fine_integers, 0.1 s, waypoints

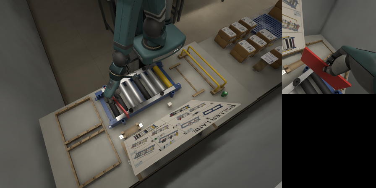R 250 -356 233, 13 -1 -99, 28 -96 5, 2, tips 16 37 124, 21 55 125, 3 54 125. Base. Camera 579 -373 902, -39 20 -90, 51 86 -3
24967,-35575,23307,30708,4497,1972,241,1600,3705,12430,2071,5506,12479,343,5386,12493,0,0,0

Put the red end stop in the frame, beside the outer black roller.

19775,-40675,19300,30853,2209,1762,0,1721,5686,11659,2003,4484,12092,420,4765,12203,1,0,3
